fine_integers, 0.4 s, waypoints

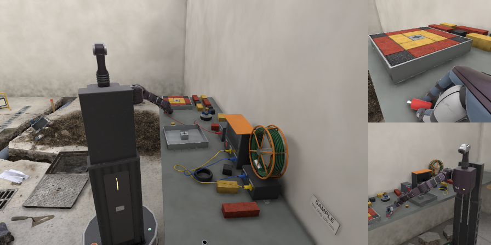R 547 -506 14, 61 21 -77, 33 -95 0, 3, tips 13 26 104, 14 48 105, 5 36 59, -9 34 53, -17 33 48. Base. Camera -1177 49 776, 83 -35 -43, -37 -93 4
54722,-50638,1380,-28124,-4706,-10237,331,1318,2638,10442,1398,4820,10549,550,3638,5927,-853,3389,5286,-1745,3267,4804,0,0,0

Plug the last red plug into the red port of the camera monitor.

53928,-50893,7914,-28207,-4538,-10271,0,1378,3598,10187,1395,4029,10343,551,3641,5500,-848,3396,4982,-1745,3312,4535,-1,-15,-2
